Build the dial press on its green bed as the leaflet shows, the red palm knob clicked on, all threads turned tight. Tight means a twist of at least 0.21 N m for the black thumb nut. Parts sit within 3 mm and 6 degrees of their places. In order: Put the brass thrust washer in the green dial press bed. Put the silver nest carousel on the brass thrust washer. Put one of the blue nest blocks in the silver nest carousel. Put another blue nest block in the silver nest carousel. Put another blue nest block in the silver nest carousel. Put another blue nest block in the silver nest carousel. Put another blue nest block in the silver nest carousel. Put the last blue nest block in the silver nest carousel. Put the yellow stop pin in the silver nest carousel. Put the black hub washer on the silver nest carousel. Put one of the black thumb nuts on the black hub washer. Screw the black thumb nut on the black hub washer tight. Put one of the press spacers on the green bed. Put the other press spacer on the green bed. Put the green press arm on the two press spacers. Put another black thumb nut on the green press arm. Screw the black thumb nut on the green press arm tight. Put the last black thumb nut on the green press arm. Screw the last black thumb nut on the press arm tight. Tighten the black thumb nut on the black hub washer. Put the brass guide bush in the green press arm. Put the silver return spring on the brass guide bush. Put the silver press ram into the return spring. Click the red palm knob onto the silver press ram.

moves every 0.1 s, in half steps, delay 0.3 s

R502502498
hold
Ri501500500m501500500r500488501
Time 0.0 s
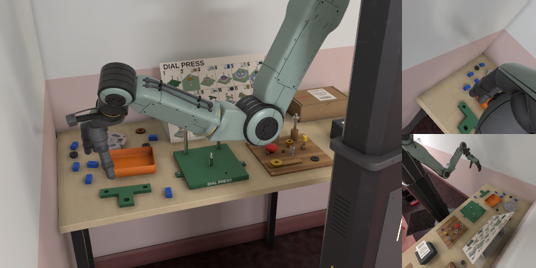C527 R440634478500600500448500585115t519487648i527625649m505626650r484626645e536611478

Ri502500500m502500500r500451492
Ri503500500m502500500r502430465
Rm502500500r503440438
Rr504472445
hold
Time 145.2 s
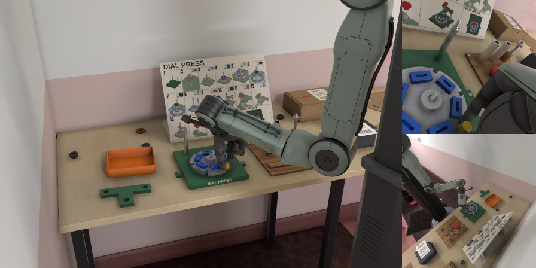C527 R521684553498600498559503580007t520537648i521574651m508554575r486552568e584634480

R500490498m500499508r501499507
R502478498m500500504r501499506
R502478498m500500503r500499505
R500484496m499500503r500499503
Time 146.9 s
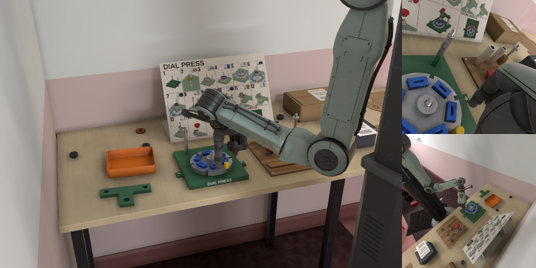C527 R521679553498600498559503580061t519502651i519613651m508552590r487549580e583634480

R505492508500494500500t500501501i500498501
R512482521500486500500t500505501i500495501
R531478533500478500500t500509501i500491501
R553478541500470500500t500511500i500490500
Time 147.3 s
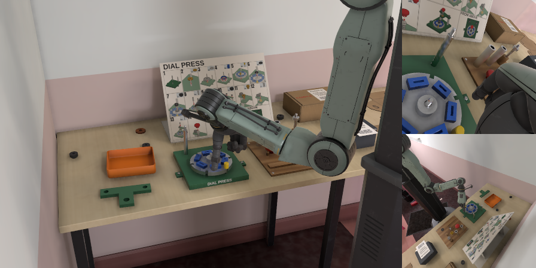C527 R521679553498600498559503580081t519487648i520623649m508552590r487549580e583634480

R569482542502466500500t501509501i500490500
R577488539504464500500t500507499i500490500
R577492535504464500500t500505498i500490498
R578496531502464500500t500508499i500489492
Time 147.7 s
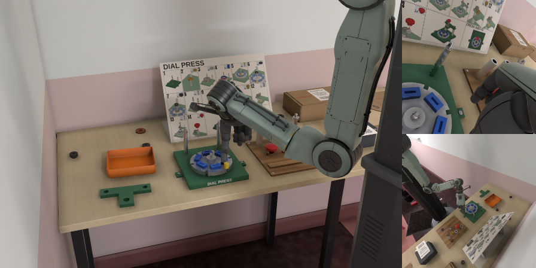C527 R528674561499600497545503589068t519496650i520614650m508552590r487549580e587635478

R576498527502466498500t500508499i501490487
R574500525504470498500t500509495i502491484
R570502522504472500500t501511487i502492488
R570504520502470500500t502511482i501496494
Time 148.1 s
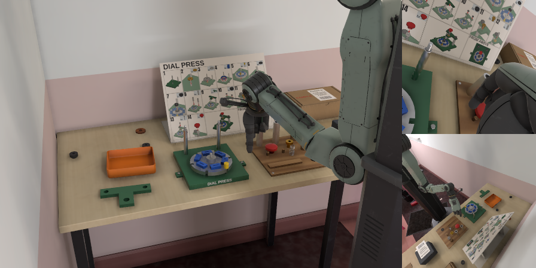C527 R544672569499600497519503598051t520505648i520599647m508552590r487549580e595634469

R571504518502470500500t501509485i500497498
R571506516502472498500t501504492
R569508514502472498500t500503498
R571510512502470498500t500503501i501495498m500500498r500500499
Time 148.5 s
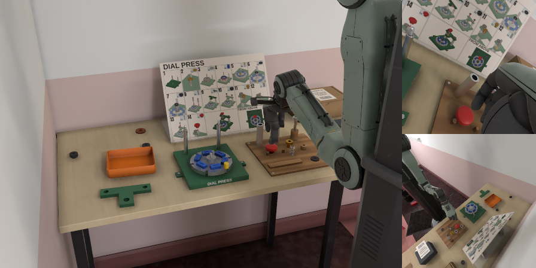C527 R560672574500600498495502600032t521519637i522588631m508552590r487549580e594633462

R575514511500468498500t500499500i500499500m500500499r500499500
R578516509500468500500t500499500m500501500r500499500
R582522505500468500500t500500499i499503501m500500501r500500501
R578528501500468498500i500502500
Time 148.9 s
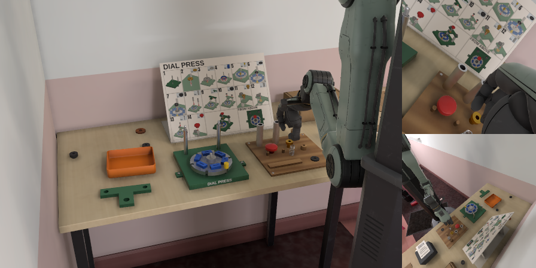C527 R575673578500600499472501596025t522525629i522586630m508552590r487549580e589634463

R565532494500470498500i500501500
R547530488500476500500
R527526488500484500500
R513520489500490498500
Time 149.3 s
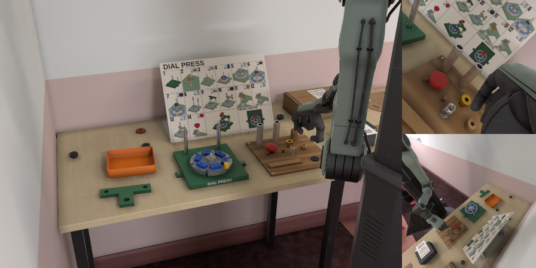C527 R592677579500600500449500586026t522525629i522587630m508553590r487548580e588635472

hold
R502504496
hold
hold
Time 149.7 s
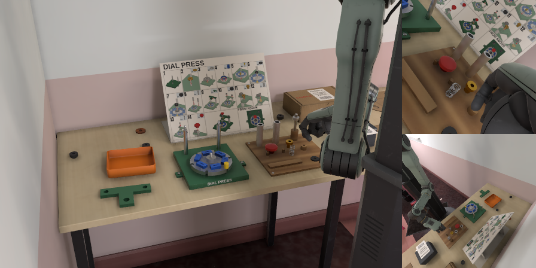C527 R599683577500600500438499578025t522525629i522587630m508552590r487548580e589635475

hold
hold
R502502496
R504502496
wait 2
R502520498
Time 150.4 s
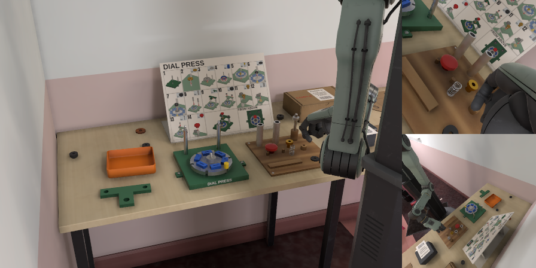C527 R599683577500600500437500578025t522525629i522587630m508552590r487548580e588635475

R502538498
R500550498
R500554498
R502546496
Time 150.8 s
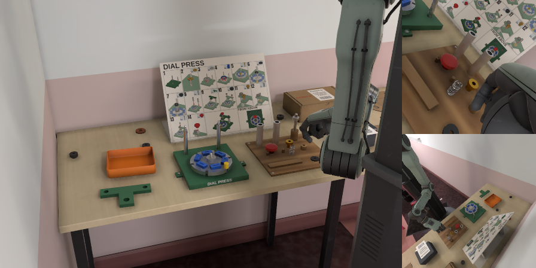C527 R599685577500600500437500578025t522525629i522587630m508552590r487548580e588635475

R502530496500498500500
R502516498
R502506498500500500500
hold
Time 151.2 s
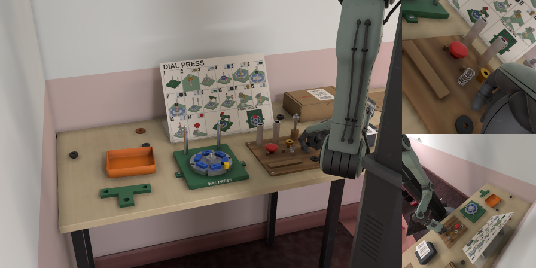C527 R599696577500600500437500578025t522525629i522587630m508552590r487548580e588635475

hold
Rt500503500i500497501
R502502496t500505500i500496501
hold
Rt500503500i500496500
Rt500502500i500495500
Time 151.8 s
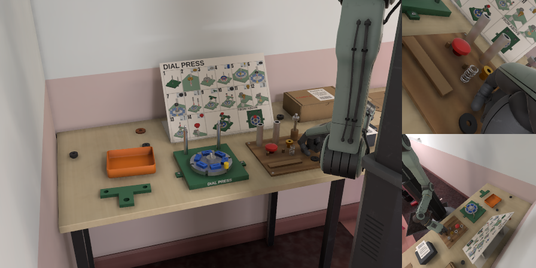C527 R599697577500600500437500578024t522526629i522586630m508552590r487548580e589635475

R502502496t500502500
Rt500502500i500496501
Rt500503500i500496501
Rt500503500i500496500
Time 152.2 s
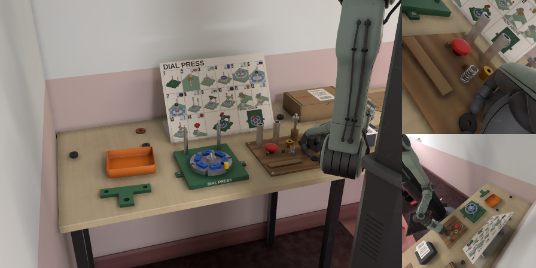C527 R599697577500600500437500578017t522531629i523581630m508552590r487548580e589635475

Rt500503500i500495500
Rt500499500i500499500
Rt501501499i501498499m500500499r500500498
Rt501503498i501497498m500500496r500500496
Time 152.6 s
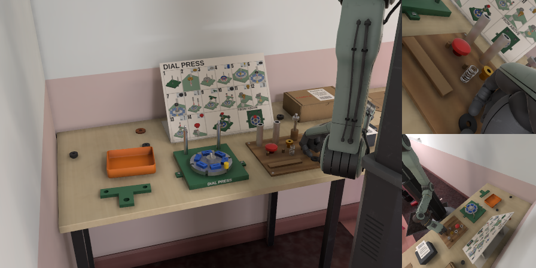C527 R599697577500600500437500578011t522534629i523576631m508552590r487548580e589635475

R502502498t501504499
Rt500504498i500496499m500500496r500500496
Ri500495499m500500496r500500497
Rt500504498m500500496r500500497
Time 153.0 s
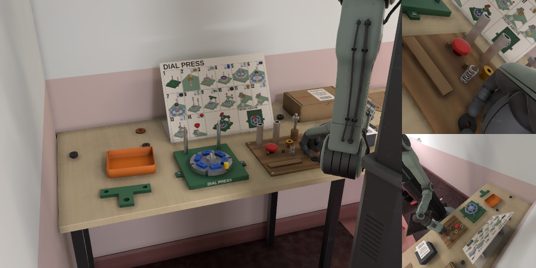C527 R599697577500600500437500578011t522534629i524575630m508552588r487548578e589635475

Rm500500496r500500497
hold
R502500498m500500496r500501497
R502494498
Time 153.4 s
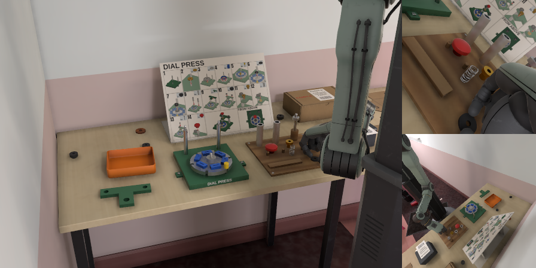C527 R599697577500600500437500578011t522534629i524576630m508552583r487548574e589635475

R502488498m500501497r500501497
R502484498
R500480498500498500500m500501498r500501498
R494476495500494500500
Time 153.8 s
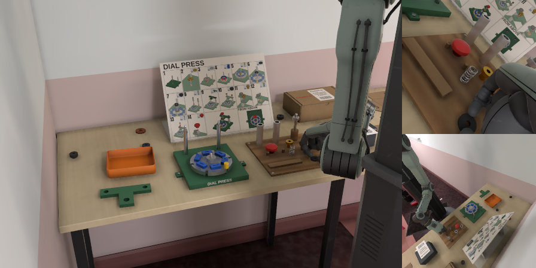C527 R599696577500600500437500578010t522535629i523576631m508553578r487549570e589635475

R478472494500488500500
R457468492500480502500r500501499
R435466488500472502500
R419468487500468500500
